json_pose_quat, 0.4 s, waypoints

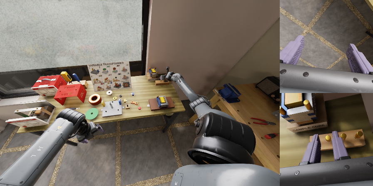R 396 -848 962, 46 -53 -71, -76 -65 -1, 28. L 534 -40 1031, 1 -1 -100, -33 -94 1, 94. Base. Head -58 52. Camera 200 -64 1672, 33 -52 -79, -85 -53 0
{"right": {"position": [0.396, -0.848, 0.962], "rotation": [0.158, 0.839, -0.390, 0.346], "gripper": 0.028}, "left": {"position": [0.534, -0.040, 1.031], "rotation": [0.005, 0.986, -0.167, 0.004], "gripper": 0.094}, "base": [0.000, 0.000, 0.000], "head": [-1.014, 0.907]}

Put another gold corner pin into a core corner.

{"right": {"position": [0.406, -0.862, 0.933], "rotation": [0.159, 0.838, -0.391, 0.346]}, "left": {"position": [0.533, -0.039, 1.030]}}
